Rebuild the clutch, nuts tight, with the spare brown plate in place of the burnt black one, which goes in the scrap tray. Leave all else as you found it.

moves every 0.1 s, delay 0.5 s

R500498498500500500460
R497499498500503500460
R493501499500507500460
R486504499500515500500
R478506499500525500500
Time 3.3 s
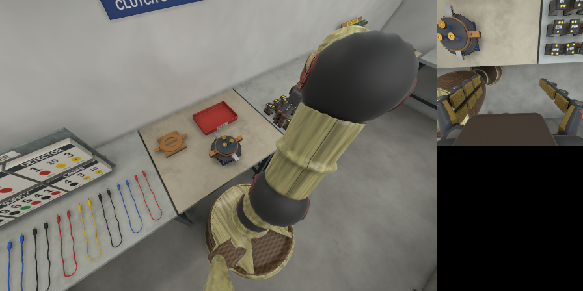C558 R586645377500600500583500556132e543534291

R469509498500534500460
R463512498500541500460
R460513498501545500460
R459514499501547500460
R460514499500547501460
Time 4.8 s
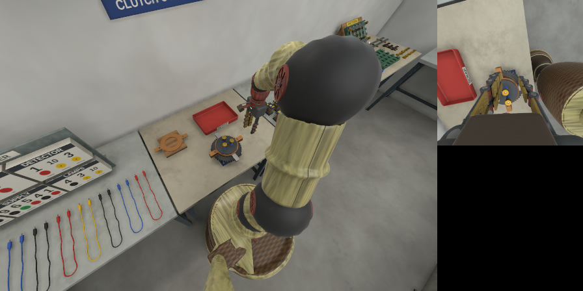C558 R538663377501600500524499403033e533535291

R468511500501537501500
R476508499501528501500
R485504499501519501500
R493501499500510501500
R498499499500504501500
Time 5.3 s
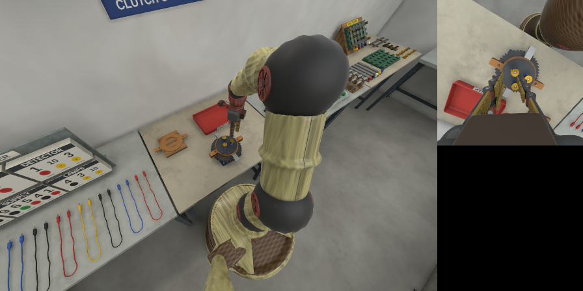C558 R519670377501600499449500414033e530537295

hold
hold
hold
hold
hold
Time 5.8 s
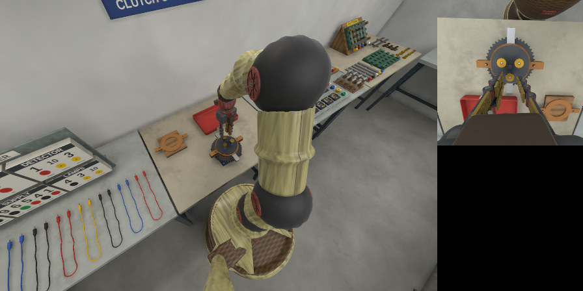C558 R509674377500600500421500439033e526538299

hold
hold
R501498498
hold
hold
R501498499
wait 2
R500501499
R499505500
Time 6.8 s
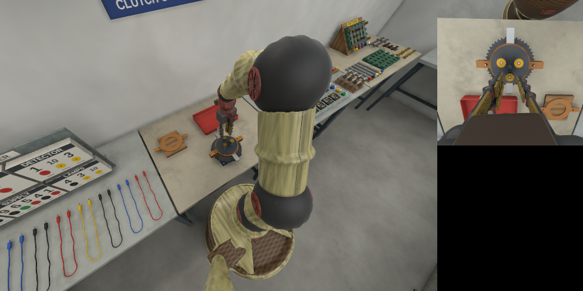C558 R510674377500600500420500439033e526538298

R498510502
R498514503
R499516502
R499515501
R500513500
R500510499
R500505499
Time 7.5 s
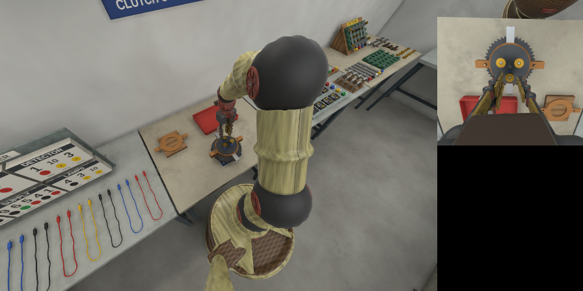C558 R509677378500600500420500439033e525539302

hold
R501499499
hold
R501499499500500500482
hold
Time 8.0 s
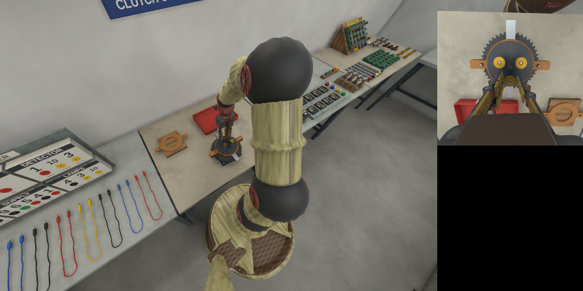C558 R509684379500600500420500439033e525542306

hold
R500498499
hold
hold
hold
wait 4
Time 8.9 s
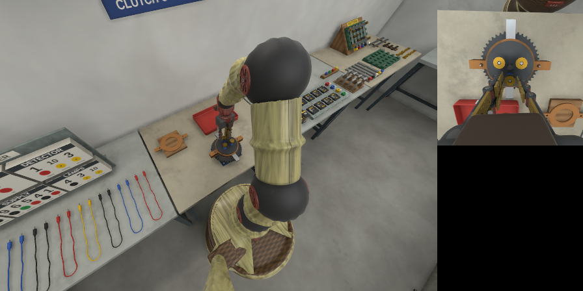C558 R509685379500600500420500439032e525542306

R500499499500486500500
R500499499500463500500
R500499499500448500500
R500499499500444500500
R500499499500444500500
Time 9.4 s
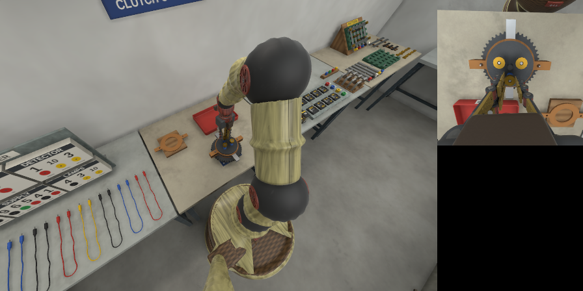C558 R509685379500600500421500439025e525542306

R500499500500444501500
R500499500500444501500
R500499500500443501500
R500499500500443500500
R500499500500444501500
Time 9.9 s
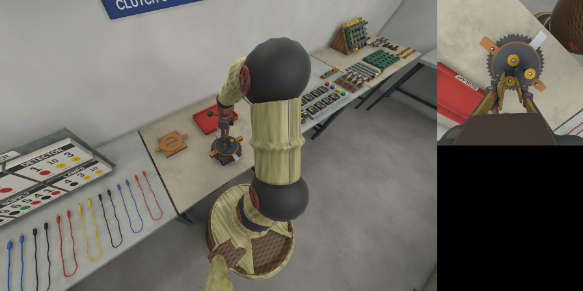C558 R508685379500600500484500401025e524542307

R500499500500444501500
R500499500500444501500
R499499500500443501500
R499499500500443501500
R499499500501444501500
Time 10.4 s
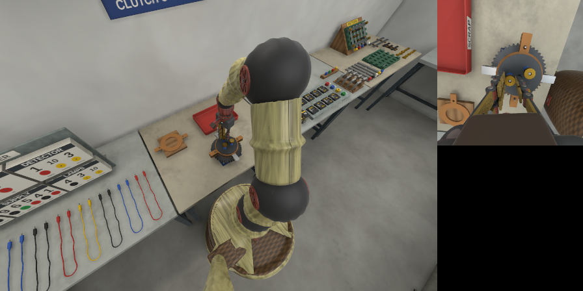C558 R508685379500600500583500445025e524542307

R499499500500444501500
R499499499500444501500
R499499499500444501500
R499499499500443501500
R499499499500443501500
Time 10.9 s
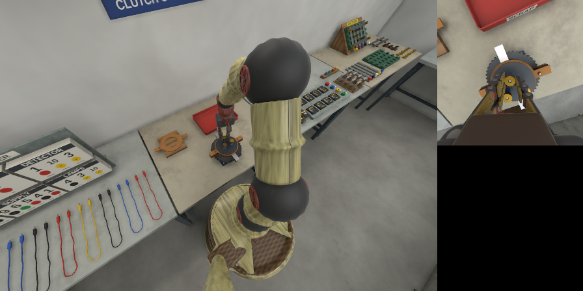C558 R508685379500600500590500544025e524542307

R499499499499444501500
R499499499499444501500
R499499499499444501500
R499498499500444501500
R500498499500443501500
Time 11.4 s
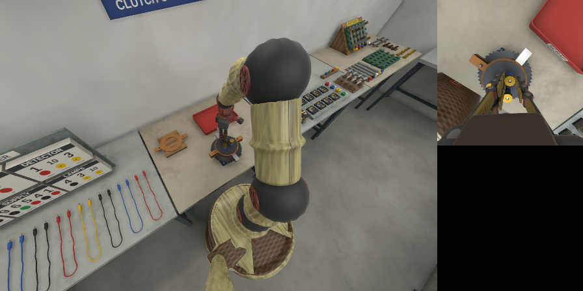C558 R508685379501600500507500600025e524542306

R500498499500443501500
R500498499500458500500
R500499499500481500500
hold
hold
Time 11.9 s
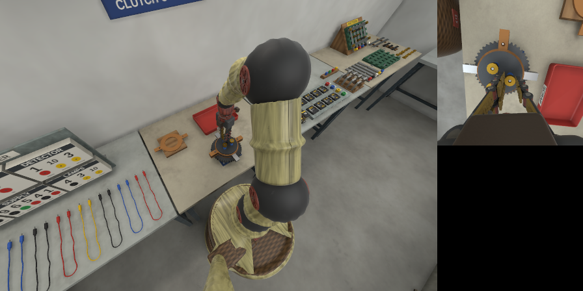C558 R508685379500600500424500565025e524542306

R500499499500501500510
R500499499500503500505
R500499499500509500500
R500499499500517500500
R500498498500532500500
R501498498500546500500
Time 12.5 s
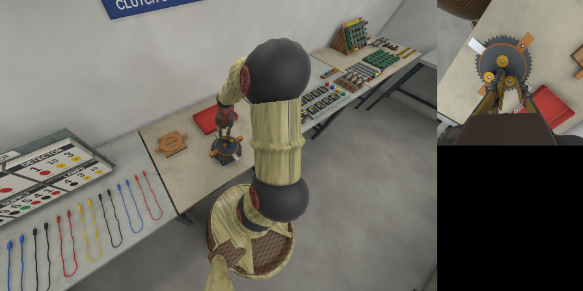C558 R508685379500600500403501522025e524542306

R501498499500553500500
R501498499500555500500
R500499499500555499500
R500499499500555499500
R500499499501555500500
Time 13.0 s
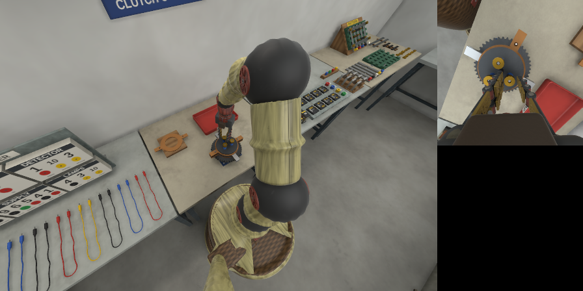C558 R508685379500600499412501548031e524542306

R500498499501555500500
R501498499500554500500
R501498500500554500500
R500499500500555500500
R500499499500555500500
